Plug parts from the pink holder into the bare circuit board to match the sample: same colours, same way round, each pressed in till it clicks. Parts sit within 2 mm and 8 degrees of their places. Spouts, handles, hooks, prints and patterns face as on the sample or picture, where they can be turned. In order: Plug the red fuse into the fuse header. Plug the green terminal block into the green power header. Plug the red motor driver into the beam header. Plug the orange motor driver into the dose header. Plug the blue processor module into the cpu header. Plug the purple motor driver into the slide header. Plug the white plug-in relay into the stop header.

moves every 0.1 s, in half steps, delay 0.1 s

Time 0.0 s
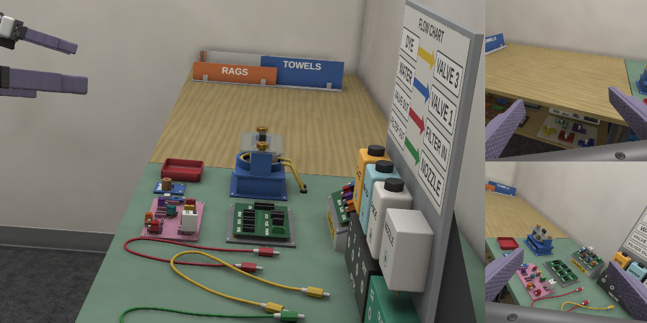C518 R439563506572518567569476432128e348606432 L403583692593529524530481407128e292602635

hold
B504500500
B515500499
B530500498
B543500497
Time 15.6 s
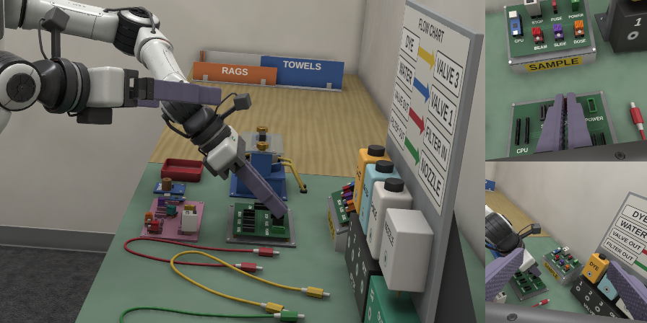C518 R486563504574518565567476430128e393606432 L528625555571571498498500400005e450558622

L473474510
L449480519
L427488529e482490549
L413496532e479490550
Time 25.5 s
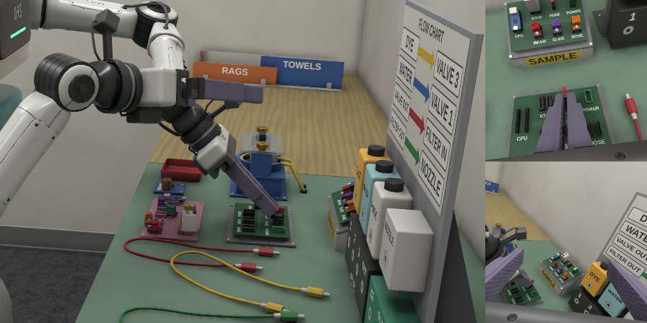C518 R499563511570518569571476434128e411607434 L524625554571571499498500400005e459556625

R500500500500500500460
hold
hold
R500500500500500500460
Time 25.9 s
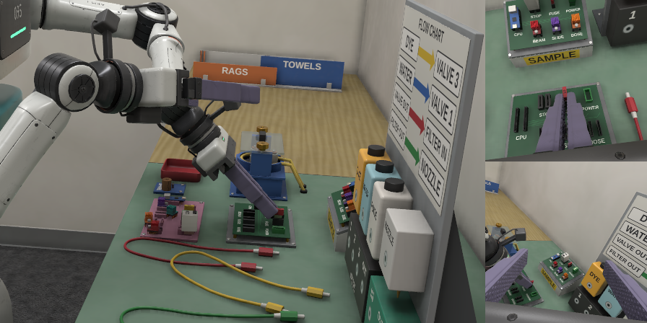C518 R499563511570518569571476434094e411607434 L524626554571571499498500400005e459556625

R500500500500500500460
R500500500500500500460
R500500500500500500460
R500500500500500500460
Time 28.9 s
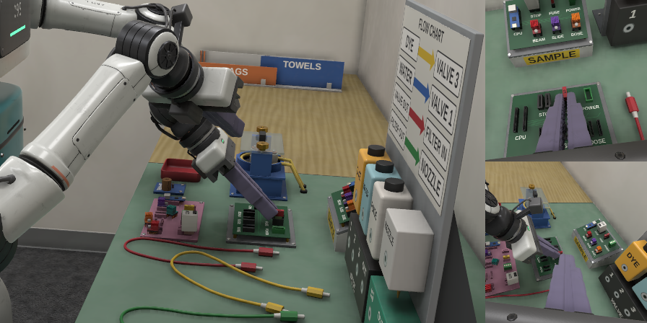C518 R506579517541560569589490455000e436583426 L524626554571570499498500400005e459556625

R516522455476504523500e528434483
R516516448479506522500e521440485
R514512448482508519500e514448486
R513506451485508516500e508454486
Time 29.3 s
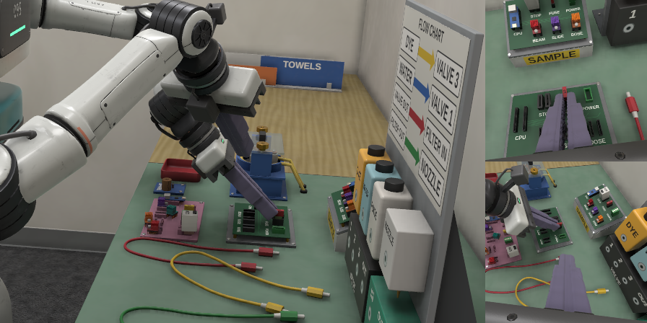C518 R509583506533576556588497453000e441570422 L524626554571570499498500400005e459556625

R510502459489508513500e504462489
R505500470492506510500e503474493
R503500482496504505500e501484496
R503500493
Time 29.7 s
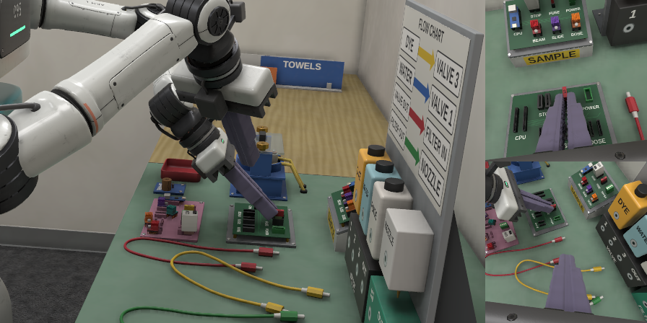C518 R510583499530582549586500448000e442563421 L524626554571570499498500400005e459557625

hold
hold
R508512523498492499500
R516526547498484499500
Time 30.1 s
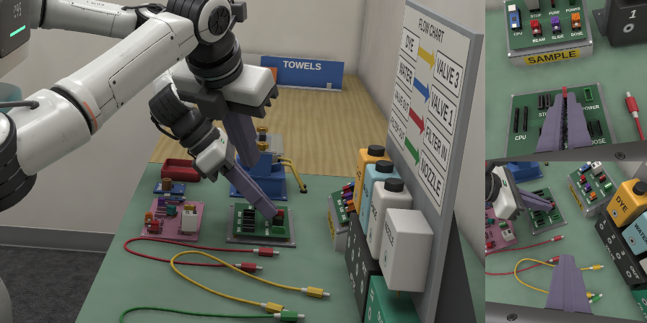C518 R511584501529582550587500450000e443564422 L524626554571570499498500400005e459556625

R524536572499480502500
R528542586500476500500
R531544596500474500500
R531546596500476500500
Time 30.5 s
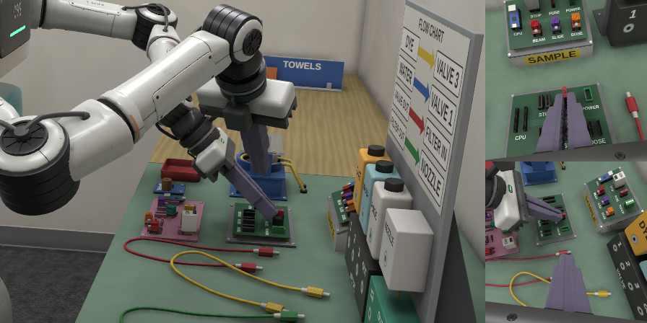C518 R517594521517582554595501469000e454568435 L524626554571570499498500400005e459556625

R531546596500476500500
R530548593501478498500
R531552592501478498500
R530556589501478498500
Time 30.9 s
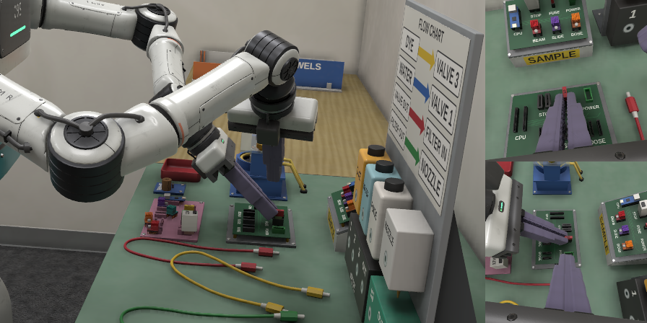C518 R523604539508582556599501484000e463570454 L524626554571570499498500400005e459556625

R526556581501480498500
R524556570501484498500
R518550548501490498500
R512542529501494498500
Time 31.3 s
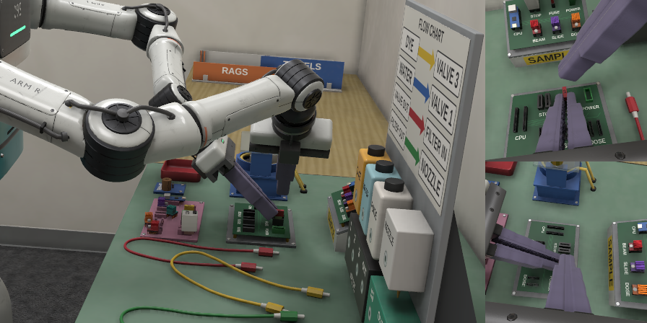C518 R528616555501582557600500498000e467570472 L524626554571570498498500400005e459556625

R508532514
R504522506
R502512501
hold
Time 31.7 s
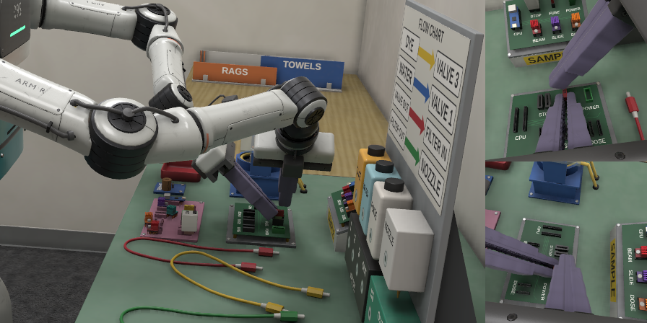C518 R528621556501582557600500499000e467572475 L524626554571570499498500400005e459556625

hold
R502506501
R502512501
R501518498
R501522496
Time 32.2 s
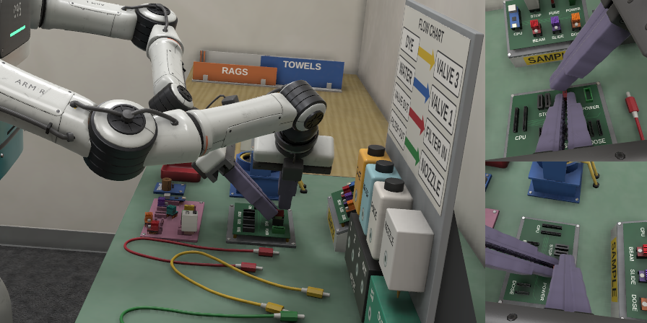C518 R529622557501582557600500498000e466572475 L524626554571570499498500400005e459556625

R500530494
R497538490
R496544488
R494550487
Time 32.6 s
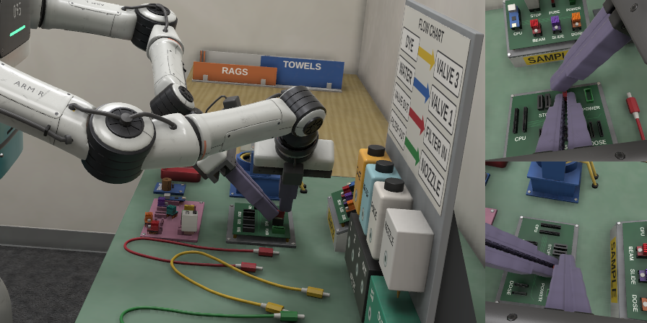C518 R529623557502580560600498498000e466573474 L524627554571570498498500400005e459557625

R491552486492500503500
R491554486
R491556486
hold
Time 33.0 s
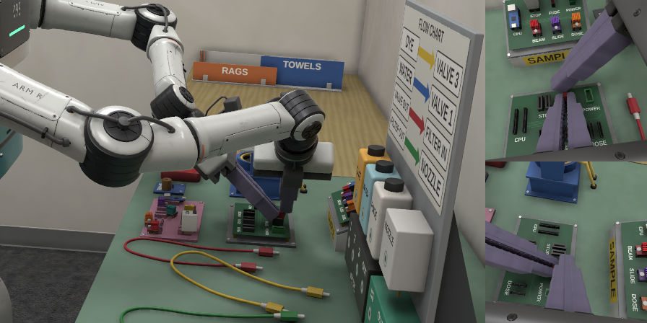C518 R530623557503579561600498498000e466574474 L525627554571570499498500400005e459557625

hold
R489564483
R488572480
R488574480
hold
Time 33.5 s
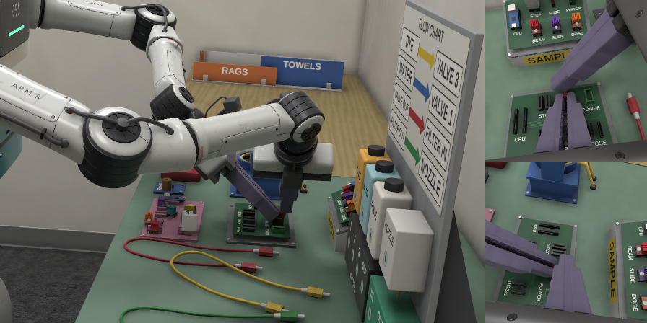C518 R530623557503579562600497498000e465574473 L524627554571570499498500400005e459557625

hold
R492548488490500505500
R496524494495500502500
R499510497497500501500
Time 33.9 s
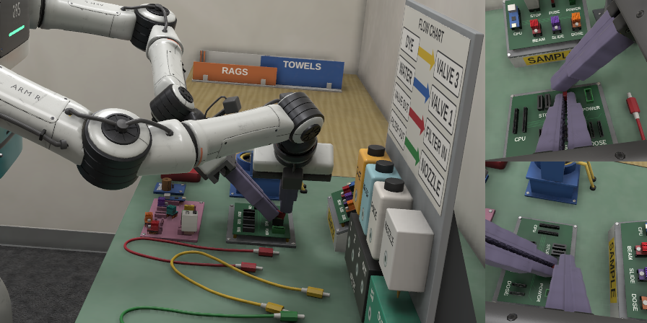C518 R530623557503578562600497498000e465575473 L524627554571570499498500400005e459557625

R500502500
R500498500490500503500 L493504502
R498496499487500506500 L491506501
R496496500
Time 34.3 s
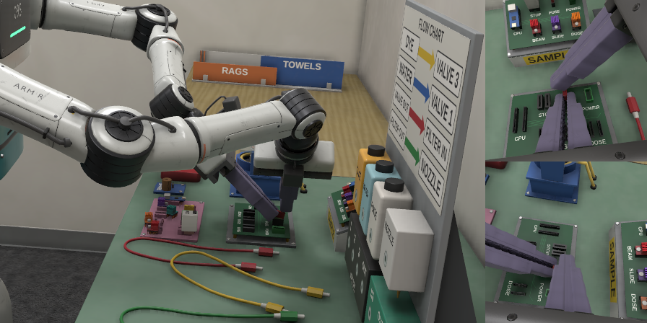C518 R529622556501581558600500498000e466572475 L524627554571570499498500400005e459557625

R496496500496500500500 L493508502
hold
hold
hold
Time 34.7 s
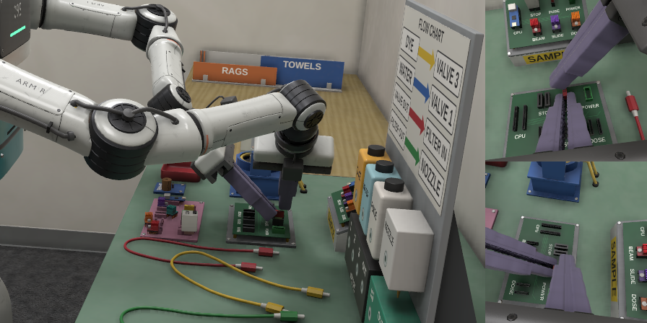C518 R529622556501582557600500498000e467572475 L523627554572570499498500400005e459557625

R496500500502500501500
R494498500502498501500
R494498500502498501500
R496500500
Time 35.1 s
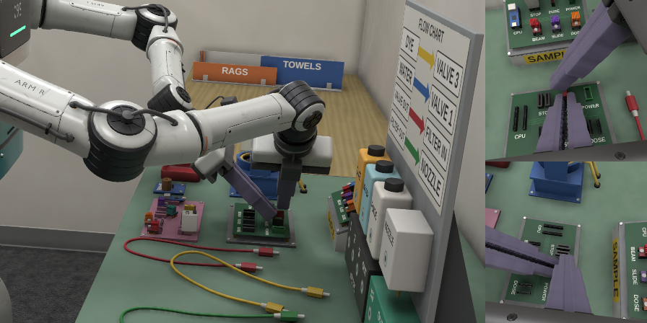C518 R528621557501582558600500499000e466572474 L523627554572570499498500400005e459557625

R497506501
R500508500
R499514497 L497510501
R497522497
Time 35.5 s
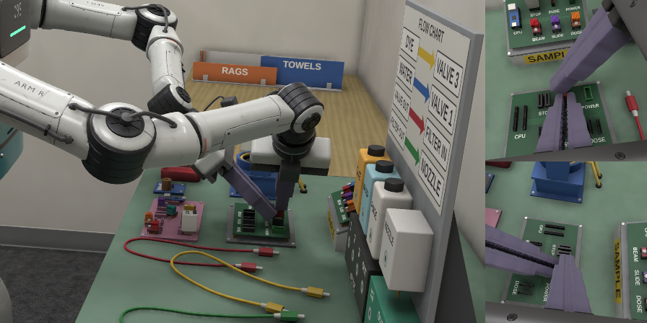C518 R527622557501581558600500499000e466573474 L523627554572570499498500400005e459557625

R498530495
R497540492
R495548490 L498510499
R494548487 L500504500
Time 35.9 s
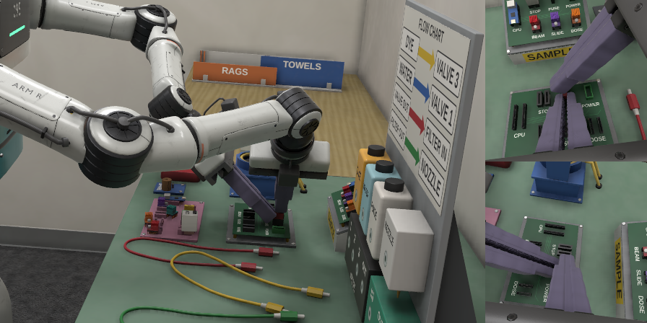C518 R527623557502580560600499499000e465574473 L523628554571570499498500400005e459557625

R494552487
R494556487 L502504501
R494558487
hold
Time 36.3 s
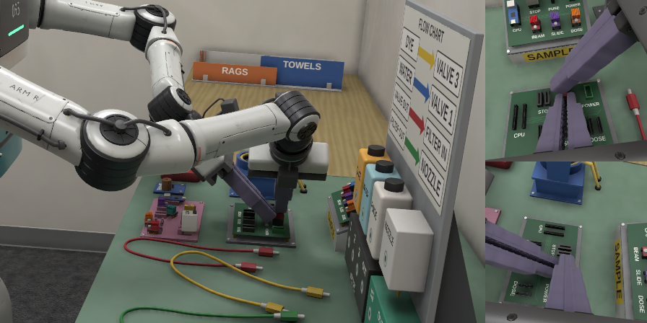C518 R527623557502579561600498499000e465575472 L523628554571570499498500400005e459557624

hold
R495538491494500504500
R498520495497500503500
R498510499497500501500
R498502499498500499500
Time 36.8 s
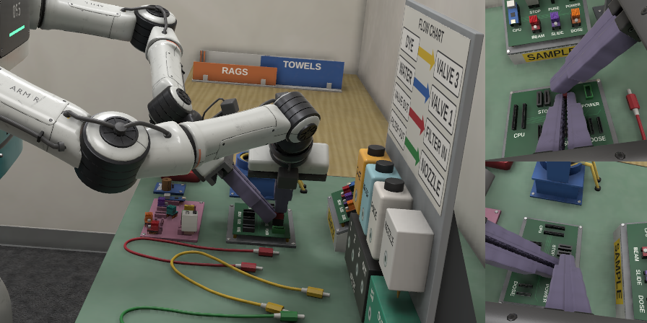C518 R527623557502579562600498499000e465575471 L523628554571570499498500400005e459557625

R498488499
R500474496499500502500
R495458481499506502500e499494476
R489450461499514502500
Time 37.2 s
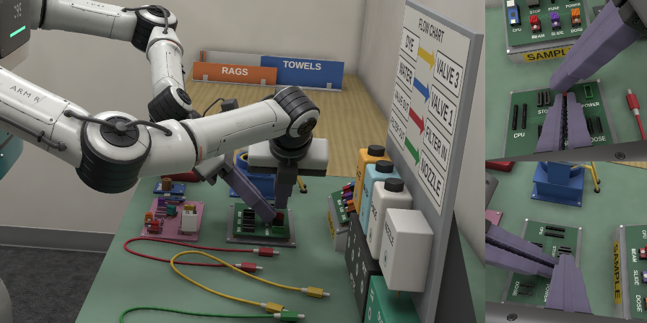C518 R527619556502579561600499498000e465574468 L523628554571570499498500400005e459557625

R484448438497518501500
R479448423497520501500
R476448418499522502500
R475450415499522502500
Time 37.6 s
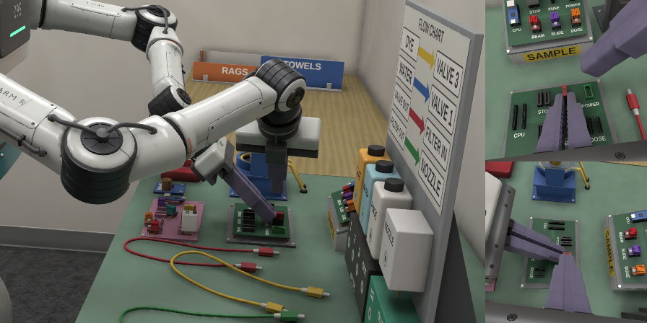C518 R523607541511580559599498484000e460573451 L523628554571570499498500400005e459557625

R476454413499522504500
R476456413499520504500
R476456413499520504500
R476456413499522504500
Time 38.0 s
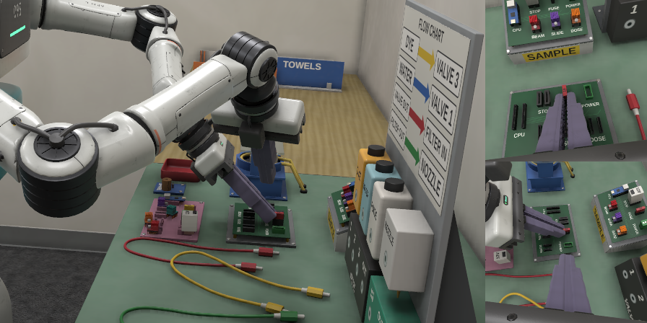C518 R517597523520581556595499467000e453569434 L523628554571570499498500400005e459557625

R476456413499522504500
R476458418499520502500
R480462430497516501500
R486470449499512502500
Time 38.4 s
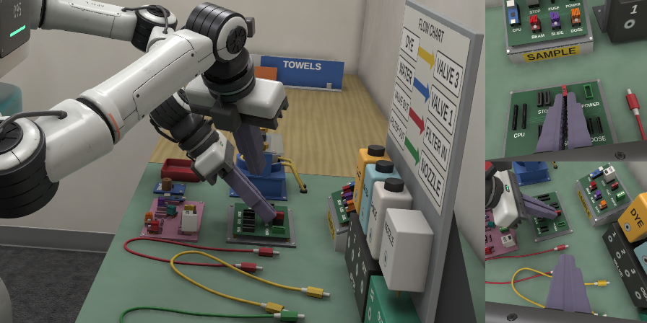C518 R511586502528581551587500451000e443564422 L523628554571570499498500400005e459557625

R495484474499506502500
R499496491
hold
hold
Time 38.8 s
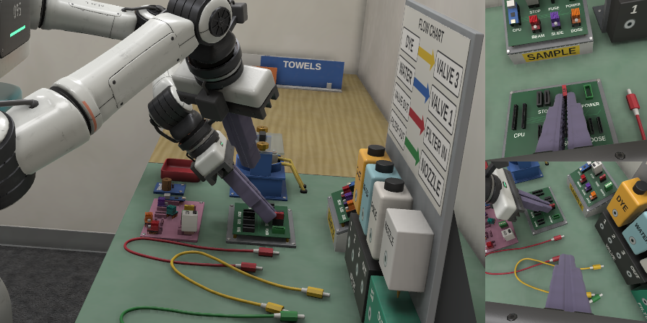C518 R510584499529582550586500449000e441563420 L523628554571570499498500400005e459557625

hold
R502502501
hold
R502502501
hold
hold
hold
L500502500500500500513
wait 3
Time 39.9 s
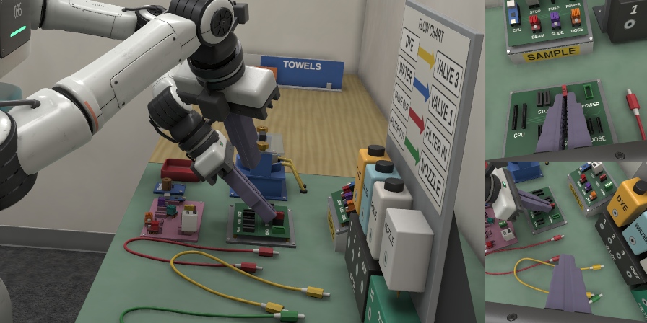C518 R511584499529582550586500449000e442563420 L523628554571570499498500400006e459557625

hold
hold
L500496500
L500482500
L496466500
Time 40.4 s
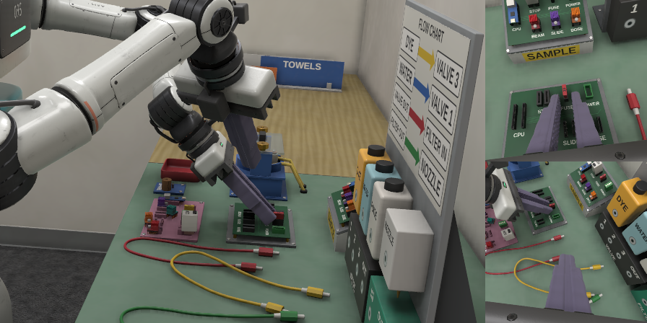C518 R511584499529582550586500449000e442563420 L523627554571570499498500400018e459557625

L468462498500496500500
L439466497500492500500
L415478499500488500500
L402490498500488500500e505504483
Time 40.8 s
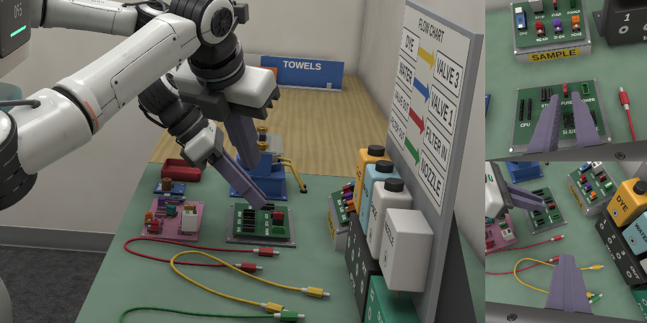C518 R511584499529582550586500449000e442563420 L514620554571570501502500400018e459555626

L396500496500488500500e508508475
L398504497500488500500e510508463
L411510497502490501500e515490452
L431514496502492501500e516478448
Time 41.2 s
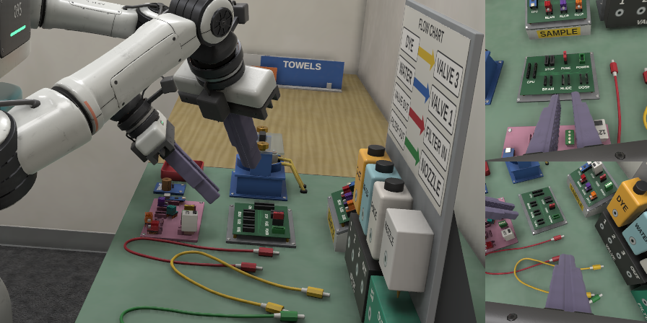C518 R511584499529582550586500449000e442563420 L492620553571570507510499401018e461555619

L453518499499494502500e512474459
L472520500499496502500e508478469
L489514500
hold
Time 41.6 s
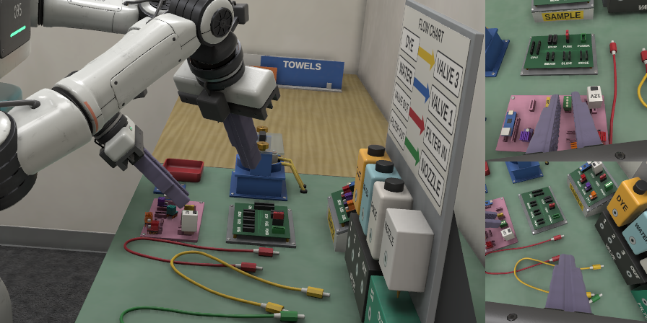C518 R511584499529582550586500449000e442563420 L483623553570570509514499401018e463551612

hold
hold
L500510500502500501500
L500520500
